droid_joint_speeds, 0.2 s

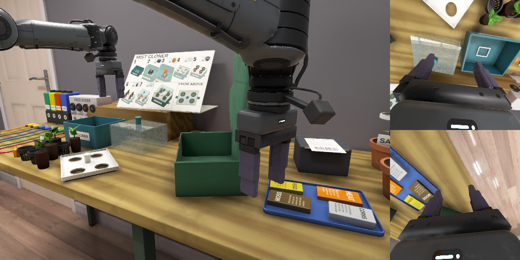R joints -29 -5 30 106 -44 -74 -54, 204 -357 113, 1 1 -100, -93 36 0, 63. L joints 0 1 6 99 5 -99 -11, 428 297 215, 0 0 -100, 0 100 0, 94. Torso joints 742. Base. Camera -164 -453 294, 82 52 -24, 53 -85 -2

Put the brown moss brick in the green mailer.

[0.50, 0.35, 0.20, -0.58, -0.40, 0.03, -0.35, 0.33, 0.00, 0.00, 0.00, 0.00, 0.00, 0.00, 0.00, 0.00, 0.000, 0.000, 0.000, 0.00]
